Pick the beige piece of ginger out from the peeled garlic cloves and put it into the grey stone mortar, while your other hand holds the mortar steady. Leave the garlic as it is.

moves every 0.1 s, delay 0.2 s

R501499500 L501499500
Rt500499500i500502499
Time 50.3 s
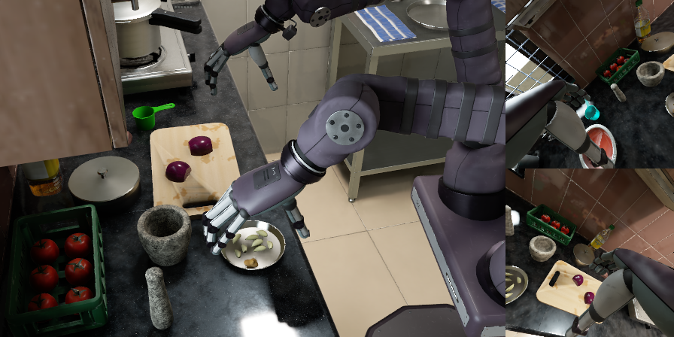C540 R492664513500600500400500494114t515476637i521609641m504609641r487610636l472611618e608610538 L500657395500600500600500505114t515524637i521391641m504391641r487390636l472389618e618611390

Rt500493496i500509495m500505497r500502499l500501500
Rt500484491i500517489m500514492r500510495l499506497
Rt500480486i500519486m500518487r500518488l498513491
Rt500484488i500516488m500518487r500519486l498517487
Rt500491491m500512490l498517486
Ri500504497r500508493l499511490
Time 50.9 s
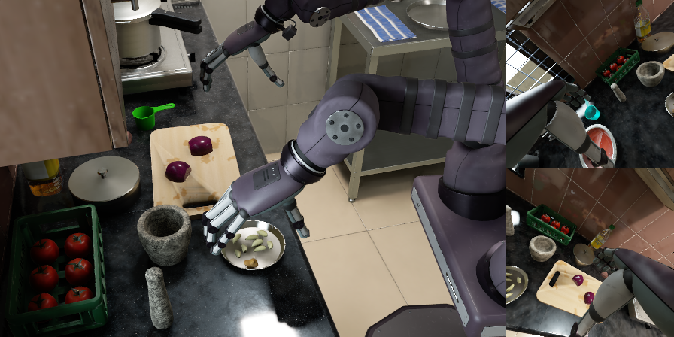C540 R492664513500600500400500495114t515454623i521631625m504630627r487629623l470626608e608610538 L500657395500600500600500505114t515524637i521391641m504391641r487390636l472389618e618611390

hold
hold
Lm500502500
Li498500500m500520499r500512501l500503502
Li496500500m500553482r501549491l498528508
Li495500500m502566459r502571464l501567494
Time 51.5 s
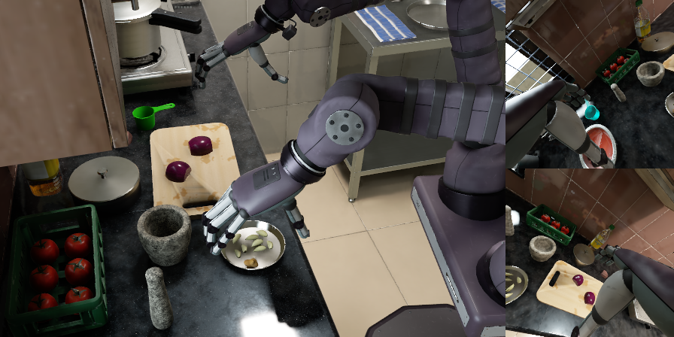C540 R492664513500600500400500495114t515452620i521634624m504634623r487634618l469634600e608610538 L500657395500600500600500505114t515524637i521391641m504392640r487390636l472389618e618611390

Li496500500m503551444r504561438l505576460
Lr502528448l507548439
Lr502507475
Lm500501494r501501492l502498482
Ri500498501m500499501r500499501l500498502 Lt500499500i500501500r500501495l501498494
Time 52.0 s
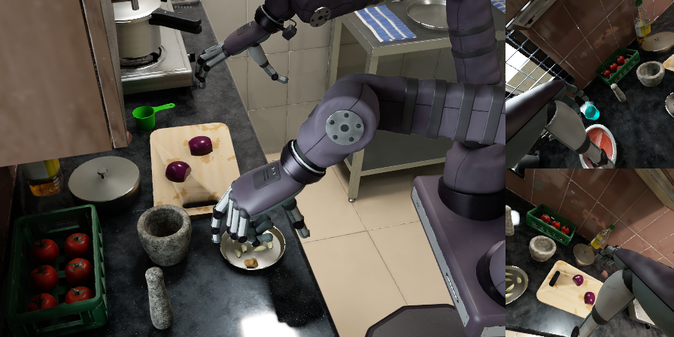C540 R492664513500600500400500495114t515452620i521634624m504634623r487634618l469634600e608610538 L500657395500600500600500505082t515525637i515391641m507465583r491467576l477470569e618611390

R501501500499500500500t500509509i500487510m500488510r500488510l502488511 L501501502500501500500t500489502i500512500r500500495
R499503499498501501500t500512511 L501503504500503500500t500487502
R496507497495502501500t500510509i500489509m500488509r500488509l501490509 L501507509500506500500t500485502i500512500
R493511495492503502500t500505504 L501511514500509500500i500512500
R490516492488504503500t500502501 L500517520500513500500i500512500
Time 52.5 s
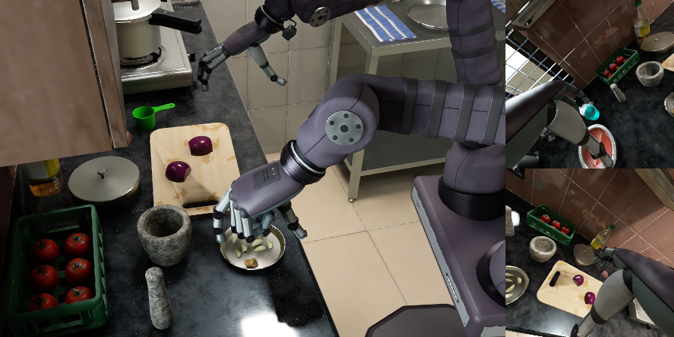C540 R491665513500600499400500495114t515461629i521622633m504623632r487624627l471623610e608610538 L500657395500600500600500504066t515515639i515402641m507465580r491468570l478468563e618611390

R487522490484506504500t500503501i500499500m501500500r500499501 L499522525500517500500i500512500
R484526488481507504500t500501500m500500501 L499526529500520500500t500496498i500512500
R482529487480507505500 L499528532500522500500t500490499i500512500
R482530487479508505500 L499529533500523501500t500489500i500512500
R482530486479508505500 L499529534501524501500t500489500i500512500
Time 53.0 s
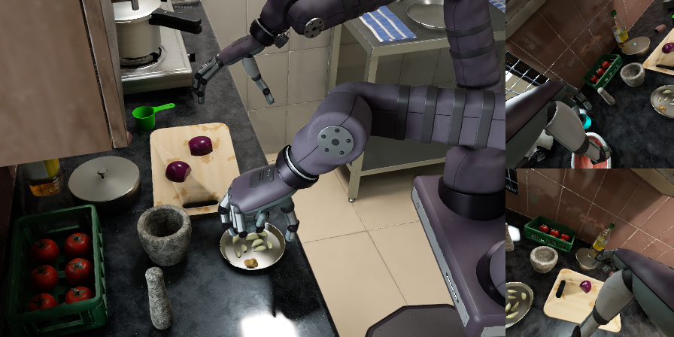C540 R486673508495598479400495503114t515466632i521619635m504620635r487620630l471620612e605612538 L499666405500600500598499482047t515505640i515420641m507465580r491468570l478468563e616612389

R482531486478508505500 L499530534501524500500t500491500i500512500
R481531486479508505500 L498530534501523500500t500492500i500512500
R481532486479508506500 L498530534500523500500t500493500i500505500
R481532485479508506500 L499529534500523500500t500493500i500504500
R482533485478508505500 L499530533500524500500t500492500
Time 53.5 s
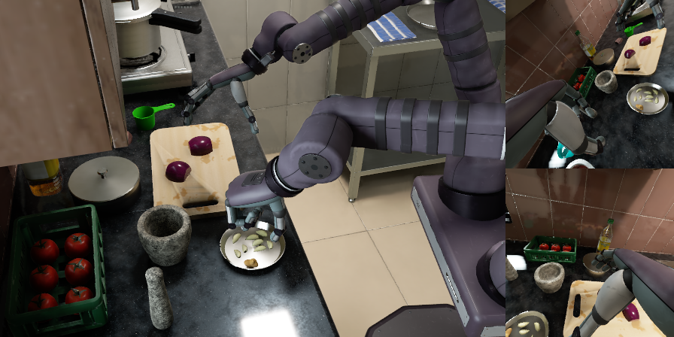C540 R477686500485586452402491516114t515465632i521619635m504619635r487620630l471620612e598614538 L498679419500600500586500450022t515489640i515439641m507465580r491468570l478468563e609615389

R482532485478508505500 L499529533501523500500t500490500
R482533485478508505500 L498530533501523500500t500496499i500506498m500499499r500500499
R482532484479508505500 L499530534500523500500t501484496i502518493m500500497r500499497l500500497
R483532483478508505500 L499530534500524500500t500495499i500505498m500500499r500500499l500500499
R484532481478508505500 L499530533500524500500t501484497i501511496m500500498r500499498l500500498
